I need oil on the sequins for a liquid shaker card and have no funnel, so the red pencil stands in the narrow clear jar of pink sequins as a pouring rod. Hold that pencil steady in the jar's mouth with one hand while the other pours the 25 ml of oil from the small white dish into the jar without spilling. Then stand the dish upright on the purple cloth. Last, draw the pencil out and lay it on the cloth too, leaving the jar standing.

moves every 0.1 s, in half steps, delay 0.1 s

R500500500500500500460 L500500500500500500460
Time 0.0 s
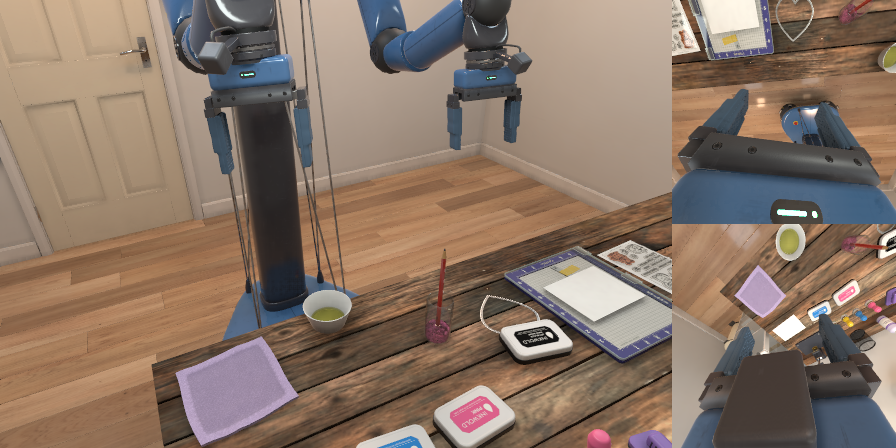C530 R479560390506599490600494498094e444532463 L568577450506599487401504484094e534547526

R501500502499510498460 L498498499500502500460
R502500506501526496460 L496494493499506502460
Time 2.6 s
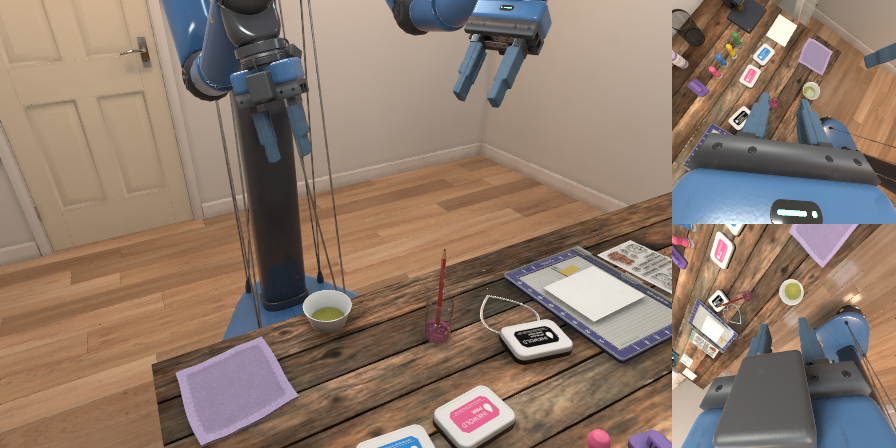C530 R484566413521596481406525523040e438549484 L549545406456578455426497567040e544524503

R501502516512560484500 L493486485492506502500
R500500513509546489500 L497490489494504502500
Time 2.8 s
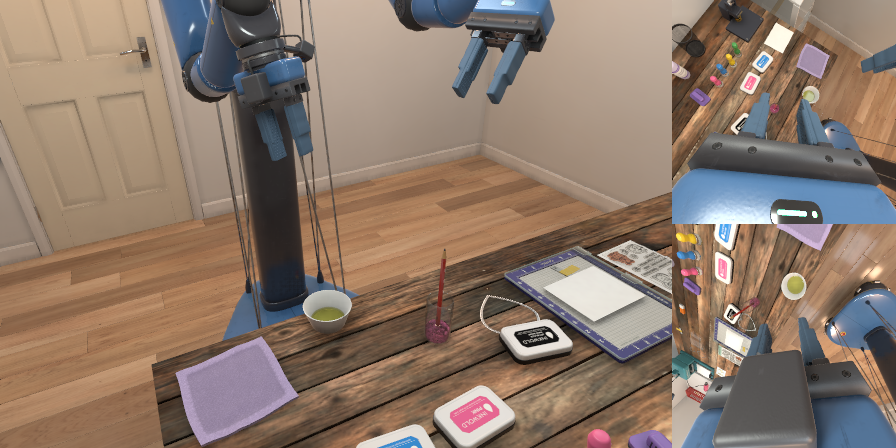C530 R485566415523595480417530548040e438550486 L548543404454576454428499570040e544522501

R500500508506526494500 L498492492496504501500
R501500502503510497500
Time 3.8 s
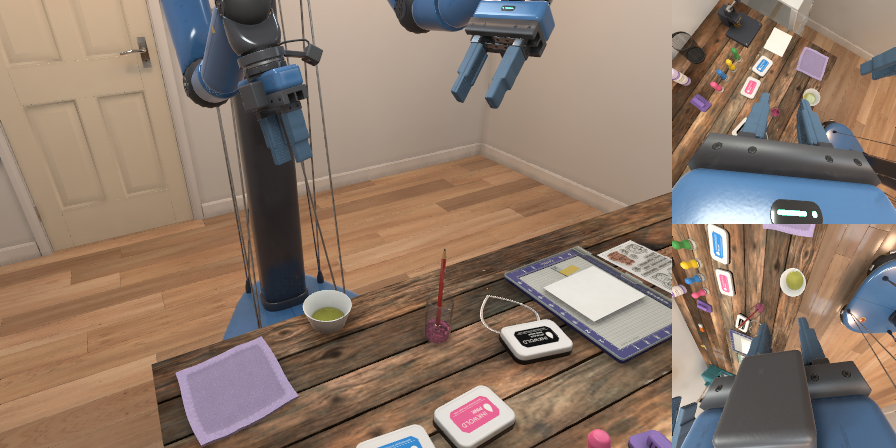C530 R485570417523595480428531562040e437553488 L547545403452574453430500571040e545523501

R502546499e501542502 L500546500e501544502
R500552500e499544504 L500552500e499546502
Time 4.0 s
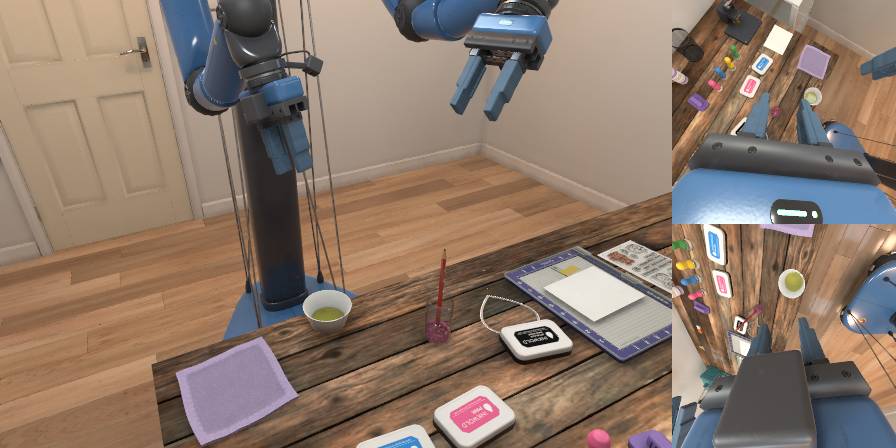C530 R485574417523595480428531562040e437557488 L547550403452574453430500571040e544527501

R500546500e499542502 L500546500e501544502
R498542501e500542500 L500542500e501542502
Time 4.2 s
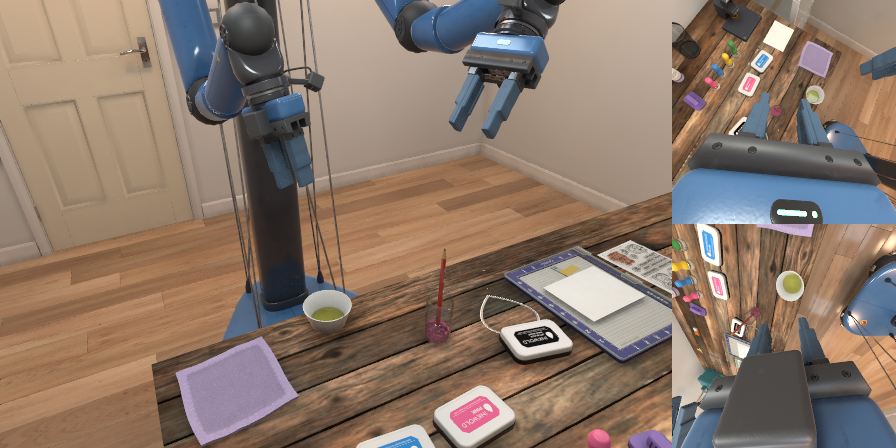C530 R485580416523595480428531562040e437562489 L547556403452574453430500571040e544532501

R498540501e500542500 L500540500e501542502
R500540500e500542500 L500540500e501542502
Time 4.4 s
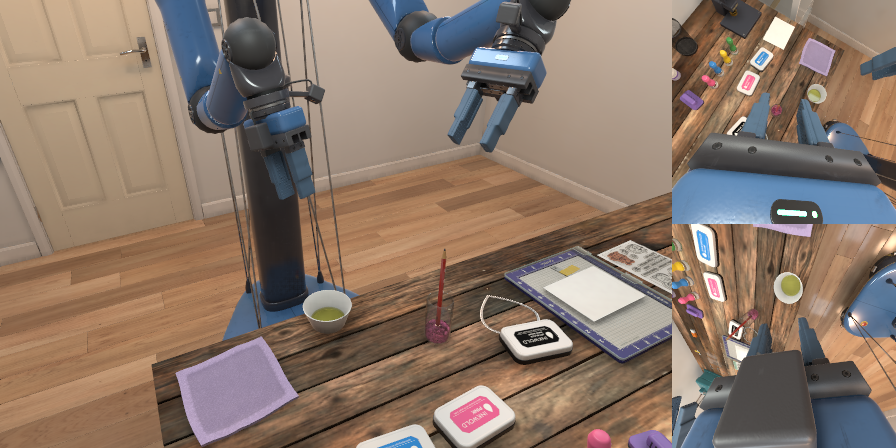C530 R485585416523595480428531562040e437567489 L547561403452574453430500571040e544537501

R500540500e500542500 L500540500e501542502
R501542502e501542502 L500542500e501544502
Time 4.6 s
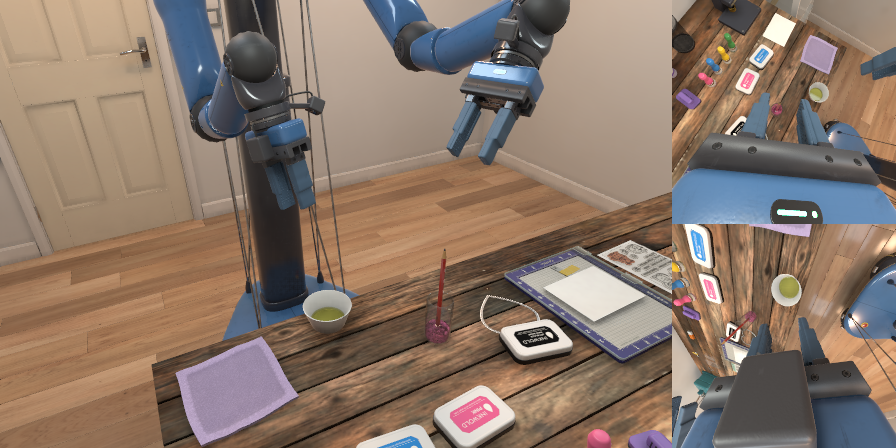C530 R485590416524595480428531562040e437572489 L547565403452574453430500571040e544542501

R501540502e500542500 L501540502e501544502
R500540500e500542500 L501540502e501542502
